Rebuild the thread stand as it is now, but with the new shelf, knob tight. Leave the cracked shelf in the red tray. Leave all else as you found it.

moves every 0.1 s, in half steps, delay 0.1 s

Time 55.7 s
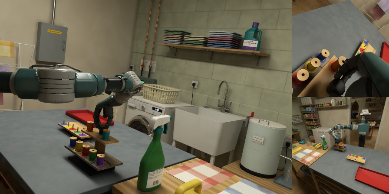C510 R467571497500600501412500547026t518527624i524568625m506568625r490543556l478542551e441524425

R496498502498426500500
R496498500498434500500e490490568
R496498500496448500500e488472560
R496498502496472498500
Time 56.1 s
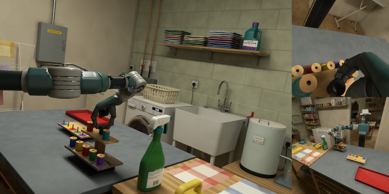C510 R467571497499600501400499493026t517528624i524569625m507569626r490543556l478542551e440523441

R496498500498490498500t496510497m500493497
hold
hold
R494498502498504500500t498508498m500494498
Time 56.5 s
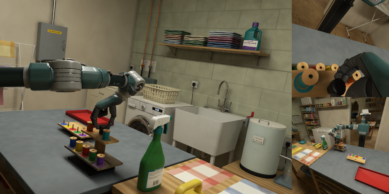C510 R467571497500600501402500481026t516528624i524568625m507569625r490543556l478542551e439520444

R494496502498514500500t499503500i500498500m500497500
R496490502498550500500t500499500i500501500m500501500
R496486502498588498500e508496426
R496488498498612500500t500499500i500502500m500502500e505492394
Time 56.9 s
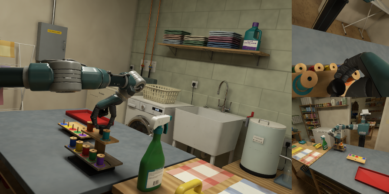C510 R467571498500600500400500494028t515527624i524569626m507570626r490543556l478542551e439520442

R494494496500616500500t500498500i500502500m500503500e499492380
R494498498500618500500t501497500i500503500m500503500
R494498500500616500500t501496500r500499501l500499501
R494498500500614500500r501497503e477498394
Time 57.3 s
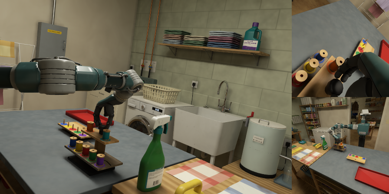C510 R467569497500600499425501566033t515525624i524572626m507572625r490543556l478542551e439519419

R494498500500612500500t500497500r500498506l500499504
R494498502502604500500l501497505e476488430
R494498502502594500500r500500503l501499506
R494498502500586500500r500500502l501500503
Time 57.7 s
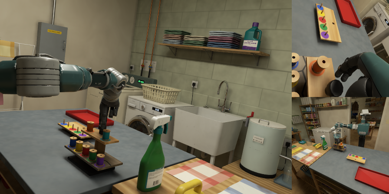C510 R467569497500600499493501600038t515521624i524573626m507573625r490540561l478540554e435518401

R496500502500584500500r500500502l500501503
R496500500500584500500r500500502l500500502e496496492
R496500500500586500500r500500502e506512510
R498498500498594500500r500500502e514520524
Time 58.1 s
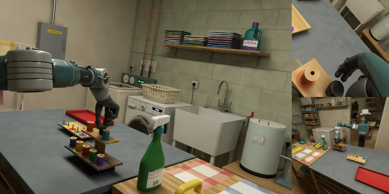C510 R467569498499600500549500587038t515521624i524573626m507573625r490540564l478540559e433515396

R500498502498602498500r500500502
R498498502500610498500
R498498502500614498500
R498498500498616500500
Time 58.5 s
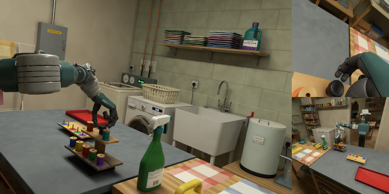C510 R467569498499600500589501545038t515521624i524573626m507573625r490540566l478539559e436516405

R498498498498618500500e509464610
R498498500498618500500
R498498500498618500500e499482606
R496508498498618502500e495490602
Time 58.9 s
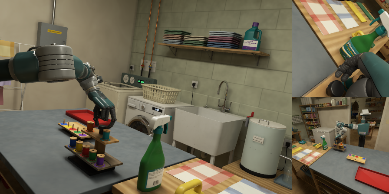C510 R467569498500600501590500457038t515521624i524573626m507573625r490540566l478539559e438510425

R496510498498606500500e490490590
R496506500498566500500e490490556
R496500500498526500500
hold
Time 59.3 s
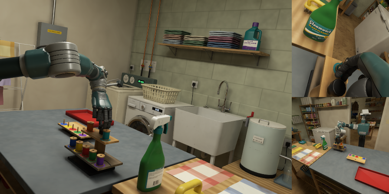C510 R467571498500600500543500410038t515521624i524573626m507573625r490540566l478539559e437508441

R498498498500500500500
Ri500499500m500499500
R498500500502498500500t500505500i500493500m500494500
R498500500502494500500t500511500i500489500m500489500
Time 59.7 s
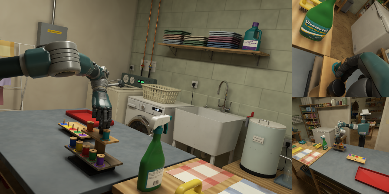C510 R467571498500600500541500409038t515521624i524573626m507573625r490540566l478539559e436507442

R498498498502466500500t500504500i499498500m499498500
R496498498500426500500t500506499i499499499m499498499r500501498l501500498
R496500498500396498500t500511497i499497498m499496497r500500497e504492422
R496500498500384498500r500500497l501500497
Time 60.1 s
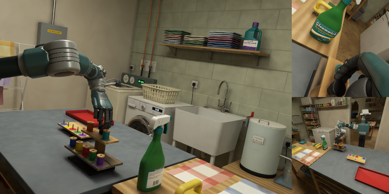C510 R467571498499600501555501416029t516525625i524568626m506568626r490540566l478539559e437507437

R496498498500382500500t499512497i500494499m500494498r500500497e497506396
R496498498500382500500t498512497r500500497l501500498
R496500498502384500500i499495499r500500497l500500498
R498500498502384498500r500500497l500500498e487540396
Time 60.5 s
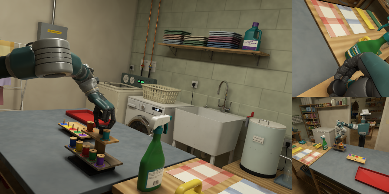C510 R467571498499600500598501480026t517526624i524567625m506568625r490540562l479539556e437508417

R498500498502388498500l500500498
R498500500502398498500r500501497l500501498
R500500500502406500500
R500500498502410500500e492520470
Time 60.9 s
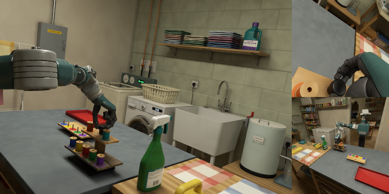C510 R467571497500600500579500562026t517526624i523567625m506568625r490540559l479540553e434515399

R500500500502412500500t497511497r500501499l500501499
R500498500502412500500e506524504
R502498500500412500500e514542518
R502500498500410500500r499501499l500501499
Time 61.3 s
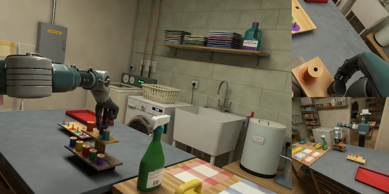C510 R466571497500600500528500596026t516526624i523566625m506568625r490542557l478541552e433519396

R502500500502404500500
R502500500502396500500
R502500500500388500500
R502500502500384500500
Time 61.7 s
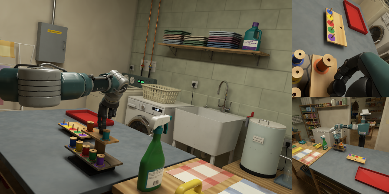C510 R467571497500600500463500593026t516527624i524567625m506568625r490542556l478542551e437524405

R502500502500384500500e519500626
R500498502500384500500
R500498502500398500500t496510497m501493498r500501500
R498496502498420502500
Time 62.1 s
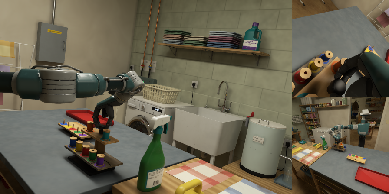C510 R467571497501600501408500538026t517528624i524568625m506569625r490542556l478542551e441525428

R498496502498434500500e492490574
R496496502498440500500e486470562
R496494502500458498500e490466544
hold
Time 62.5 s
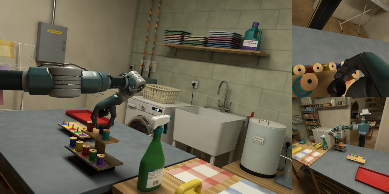C510 R467571497500600501401500489026t515527624i524567625m507569625r490543556l478542551e440523442

hold
R498498500
hold
R496492502t501510498i499494499
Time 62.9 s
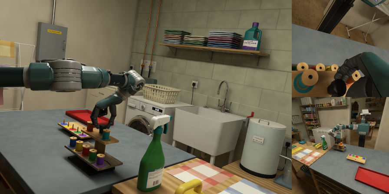C510 R467571497500600501402500480026t513527623i524567625m507569626r490543556l478542551e439520444

R496480500e496482510
R500472500500506500500e494472512
R504472502500518500500
R512482502500534500500
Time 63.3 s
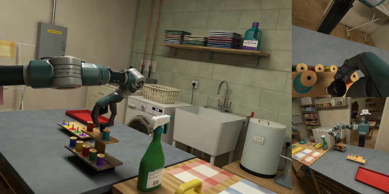C510 R467568497500600501402500481026t513527624i524566625m507569625r490543556l478542551e438517445

R522492500500554500500t502511498
R530498500500570500500
R532502500500578500500e508508466
R532504502500580500500e506504458
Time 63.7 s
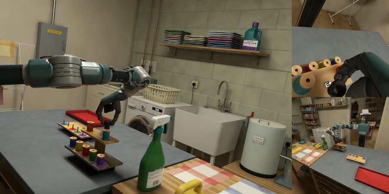C510 R471566498500600500400500509026t514526624i524566625m507568625r490543556l478542551e439517442

R530506502500580500500
R530508504500578500500t502512497
R532508504502578500500
R534508504502578498500
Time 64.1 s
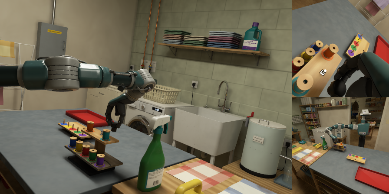C510 R478567498499600500420500560026t514526624i524566625m507568625r490543556l478542551e440518431

R532508502502580498500
R532510502500580498500
R532514502500580500500
R532520504500578500500e494492466
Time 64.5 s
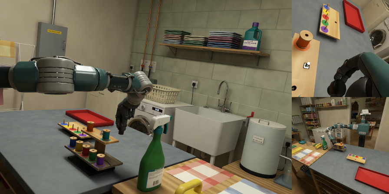C510 R487569499500600500470500595026t515526624i524566625m507568625r490543556l478542551e439518419

R532526504500578500500e492488472
R532534504500580498500e496494482
R532546502500580498500e500508490
R532562502500576498500e504524500
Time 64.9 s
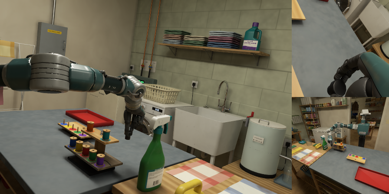C510 R494575499499600500525500597026t515526624i524566625m507568625r490543556l478542551e438516413

R528582502500566500500t503512497m499493498e508532514
R520596502500552500500e510536524
R510596502500534500500e508532526
R504582502500518498500e506532522
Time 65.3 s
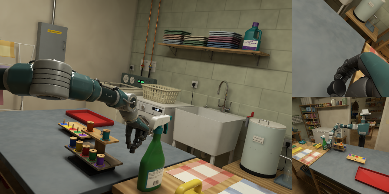C510 R501590500499600501565500576026t516526624i524566625m506568625r490543556l478542551e439521414

R500560500t500510497i499496498m500495498e506526520
R496536500t500508498i499497499m500496499
hold
R496502498t499508498
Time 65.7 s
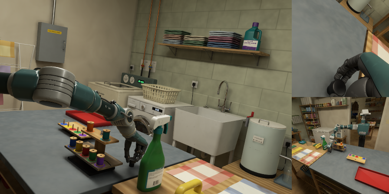C510 R502603500500600501571500570026t517526624i523567625m506568625r490543556l478542551e440526418

R496502498t499509498i499495499
Rt499510498m500495498
Rt500509498i499496499
Rt500504499i500498499m500498499
Rt500499500i500501500m500501500
Rt500499500
Rt500498500i500502500m500502500
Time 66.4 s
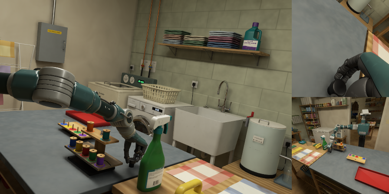C510 R502604500500600501571499570028t516525624i523568625m506569625r490543556l478542551e440526418

Rt500498500i500503500m500503500
Rt500495500i500505500m500505500
Rt500490500i500510500m500510500r500500503l500500503
Rt499485500i500514500m500514500r500498506l501498505
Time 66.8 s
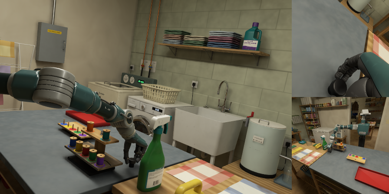C510 R502604500500600501571500570036t516521624i523572625m506573625r490543556l478542551e440526418

Rt499483500i500517500m500516500r500499504l501497506
Rt499484500i500516500m500515500r500498505l500499503
Rt500489500i500511500l500500502
Rr500498503l500500502
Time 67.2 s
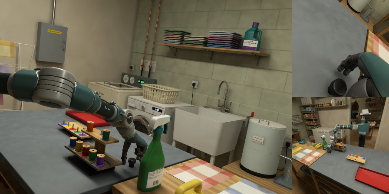C510 R502604500500600501571500570071t515504624i523590625m506590625r490541562l478540557e440526418

Rr500500502
Rr500500502
R496484500l501500501
R496466500
R494434500
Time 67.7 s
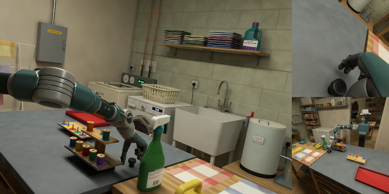C510 R502603500500600501571500570082t515498624i523595625m506595625r490540566l478540559e440526418

R492408502l500499501
R484390504e492460484
R474390508
R458410514
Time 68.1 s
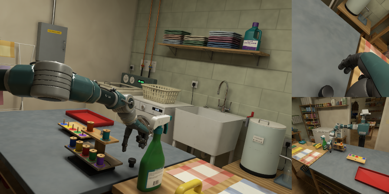C510 R501590500500600501571499570082t515498624i523595625m506595625r490540566l479539560e439520414

R442436518498500500500
R420464514
R402480505
R392492485500500498500
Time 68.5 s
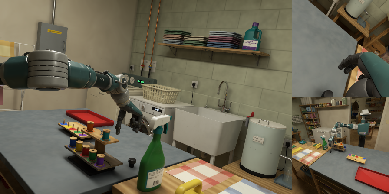C510 R490573503501600500571499570082t515498624i523595625m506595625r490540566l478539560e437514410

R392492469
R410494464
R432494468498498500500
R462498482
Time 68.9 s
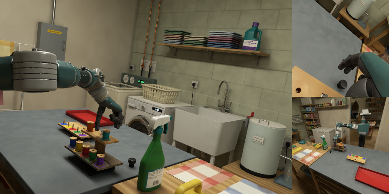C510 R470571498502600501571498570082t515498624i523595625m506595625r490540566l478539560e434515399

R484498494
hold
hold
hold
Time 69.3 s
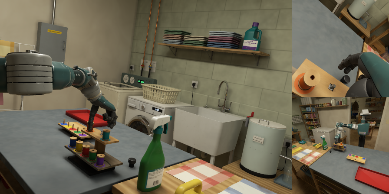C510 R465571496502600500571499571082t515498624i523595625m506595625r490540566l478539560e433516396

hold
hold
R496498498
hold
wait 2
